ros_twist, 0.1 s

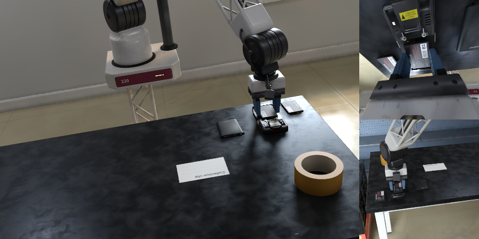R 855 401 35, 1 0 -100, -2 -100 0, 45. Camera 1891 95 636, -87 4 -49, 12 99 -13

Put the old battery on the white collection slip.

twist: {linear: {x: 0.062, y: -0.072, z: 0.123}, angular: {x: 0.03, y: 0.03, z: 0.22}}
gripper: {position: 0.034}
